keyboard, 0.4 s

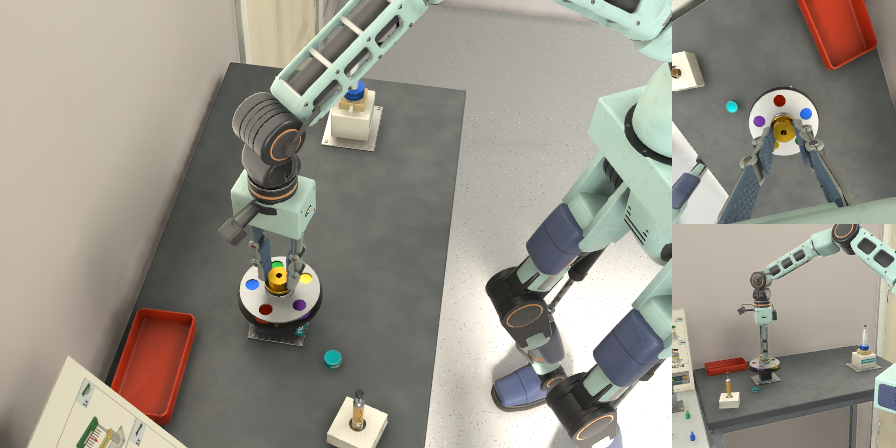R -75 989 730, 0 100 0, -93 0 36, 31. Camera 1105, 1 77 64, 100 -1 0

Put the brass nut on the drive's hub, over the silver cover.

> d1 e49 x5
